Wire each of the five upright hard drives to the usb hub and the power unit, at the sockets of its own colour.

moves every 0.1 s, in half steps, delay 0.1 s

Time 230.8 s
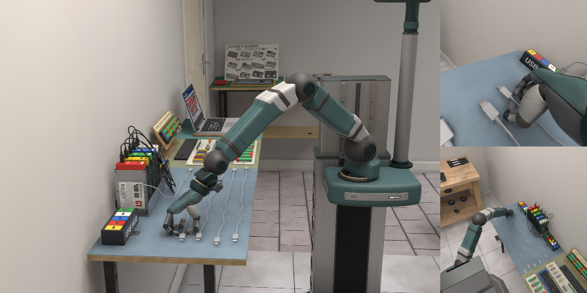C516 R468666591504597476401500484008t517530606i518564608m506543574e560568645

Rt500505500i500495500
hold
Ri500495500
Ri501495500
Ri501495500
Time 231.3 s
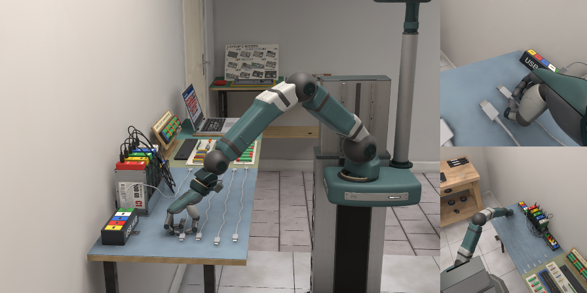C516 R468666591503597476401500484002t518535606i518560608m506543574e560568645

R500504500t500501500i501495500
Rt500502500i500495500
Rt500503500i500495500
Rt500503500i500495499
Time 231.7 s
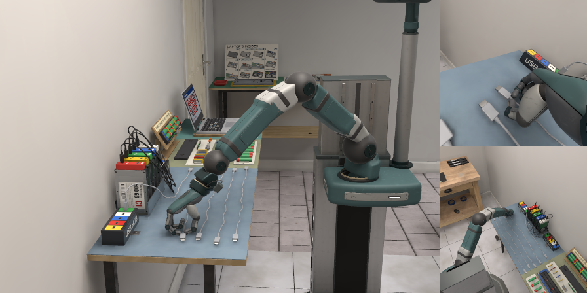C516 R468666591503597476401500484000t518536606i519555608m506543574e560568645

Rt500499499i500498499
Rt500502498i501496498m500500498
Rt500503498m500500497
Ri501496498m500500497
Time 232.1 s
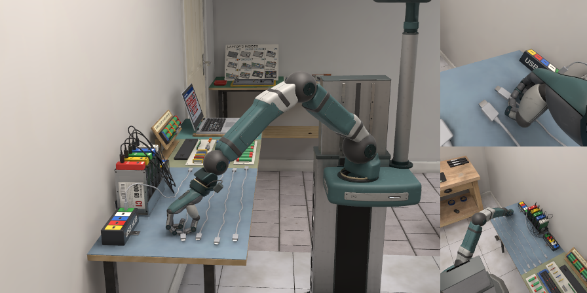C516 R468667591503597476401500484000t518536606i519553608m506543574e560568645

Rm500500497
Rm500500497
Rm500500497
Rm500500497
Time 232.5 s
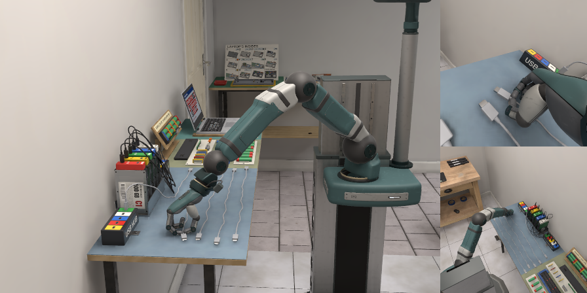C516 R468667591503597476401500484000t518537606i519553607m506543570e560568645

R500500500
R500488500m500501500
R500472500m500500502
R498454501501498502500i500496498m500500501
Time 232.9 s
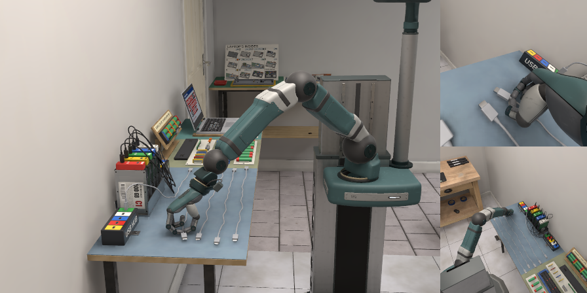C516 R468665591504597476401500484000t517537606i519553608m506544567e560568645

R494446502503496505500t501504498m500500499
R489450502506488513500t501505498i501495498m500500498
R488456503511478519500t501506498i501494497m500500497
R488462503514476522500t501506497
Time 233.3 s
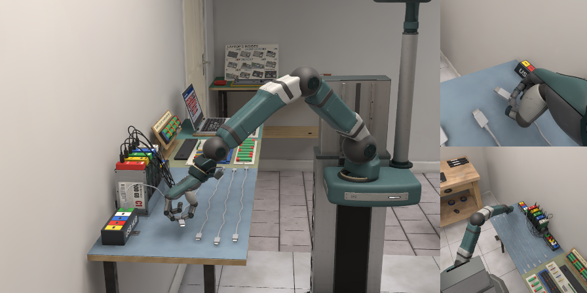C516 R466654591498598480403494477000t518537606i519552608m506544567e563564647

R487464502516476523500t501507497i501494496m500501497
R487466502517476525500
R489470502517476525500m500501498
R488470503517478525500
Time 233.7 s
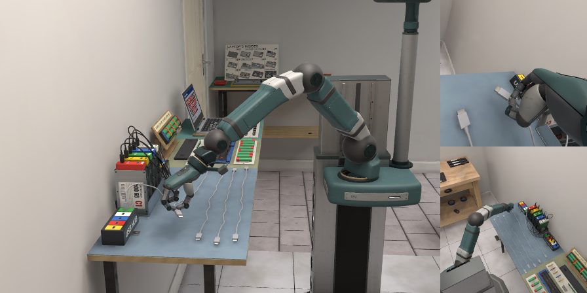C516 R462647592484598490411481458000t518537606i519552608m507545564e566562648

R488472503517478525500
R488474503518478527500
R488474503518480527500
R485476503518480527500
